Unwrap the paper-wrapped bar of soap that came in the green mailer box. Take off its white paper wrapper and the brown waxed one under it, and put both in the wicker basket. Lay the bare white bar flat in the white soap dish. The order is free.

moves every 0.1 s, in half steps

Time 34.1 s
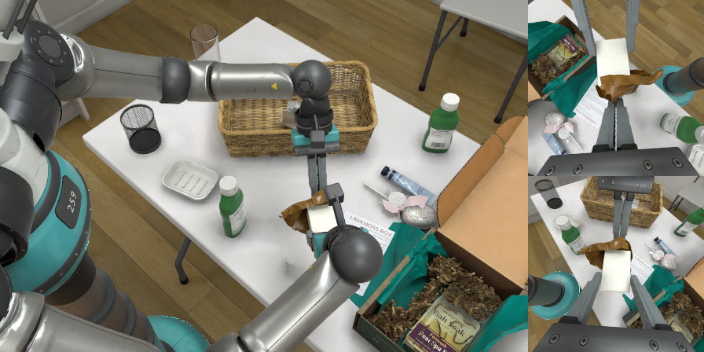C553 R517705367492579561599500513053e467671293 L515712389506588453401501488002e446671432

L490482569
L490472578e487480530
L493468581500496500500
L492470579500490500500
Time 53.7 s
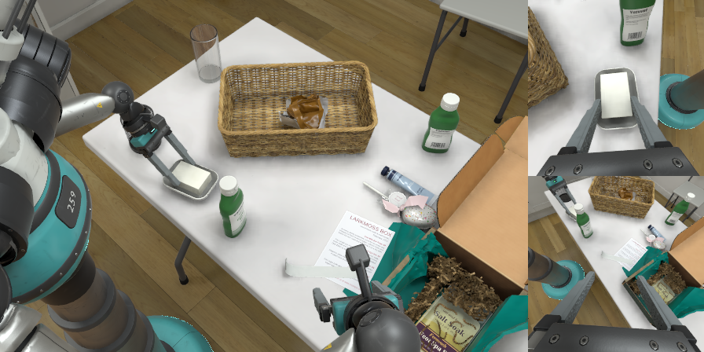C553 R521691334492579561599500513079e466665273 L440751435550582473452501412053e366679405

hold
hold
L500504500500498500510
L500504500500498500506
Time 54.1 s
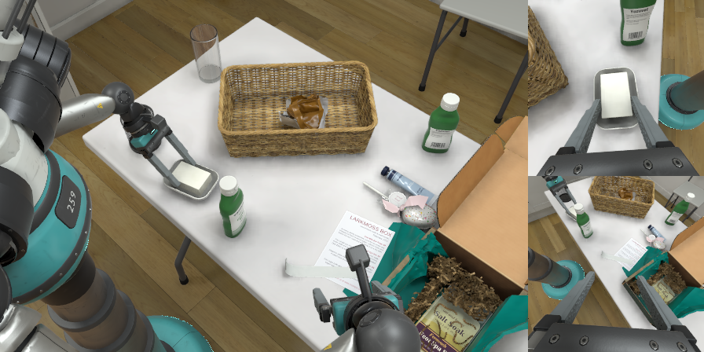C553 R521691334492579561599500513079e466665273 L440751435550582474453500412060e366679405

hold
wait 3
L499496501
L497490503
L497476503
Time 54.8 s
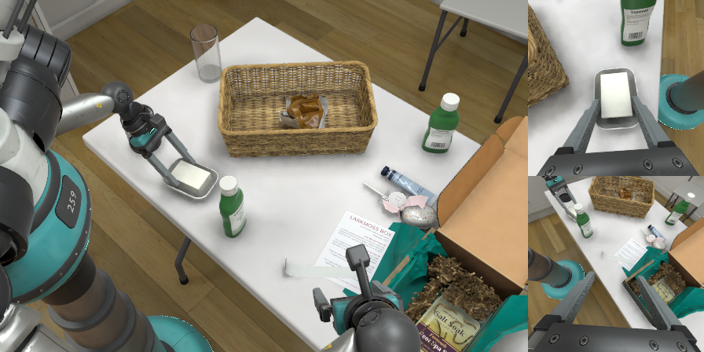C553 R521691334492579561599500513079e466665273 L440750435550582474453500412059e365679405

L494464503
L492456503500500500503
L490448504
L489436506500500500509
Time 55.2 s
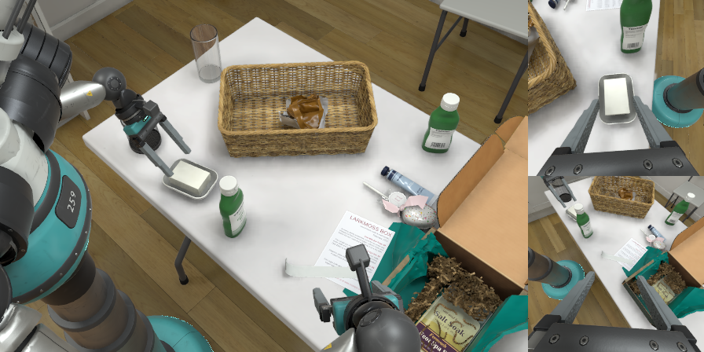C553 R521691334492579561599500513079e466665273 L438739436551582474453501412067e361675406

L487422507e476474507
L487416507500502500507e477474509
L486422506e482478507
L489438506e490488501
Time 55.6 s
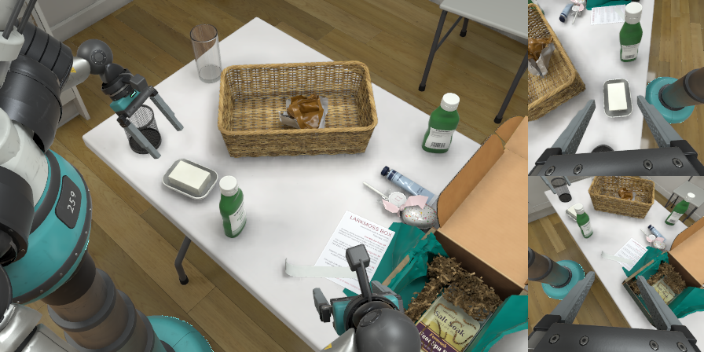C553 R521692334492579561599500513079e466665273 L435722438550583474452501412078e356670407

L492460503e496494501
L496480501
L499492501
hold
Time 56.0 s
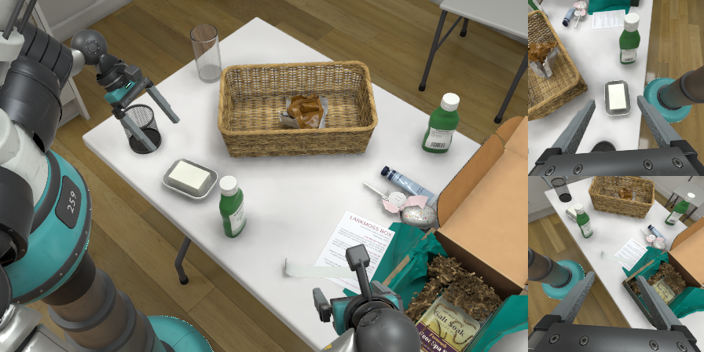C553 R521691334492579561599500513079e466665273 L434718438550582474453501412078e355669407

hold
hold
hold
hold
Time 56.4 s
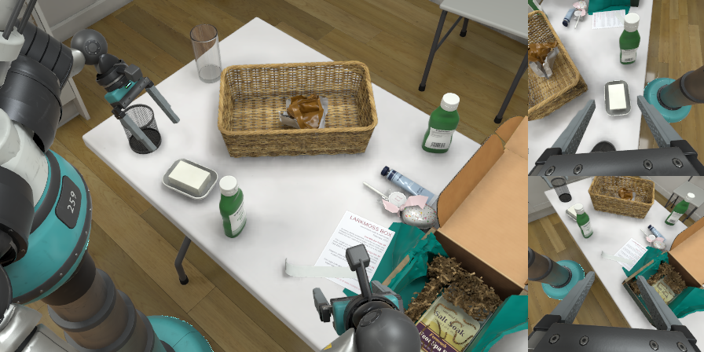C553 R521691334492579561599500513079e466665273 L434718438550582474452501412078e355669408

hold
hold
hold
hold
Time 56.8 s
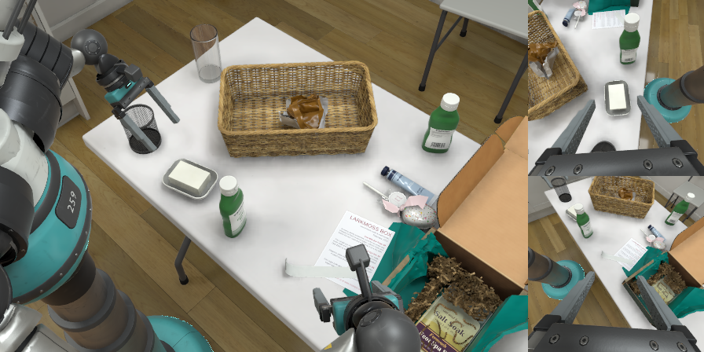C553 R521691334492579561599500513079e466665273 L434718438550582474452501412078e355669408

done
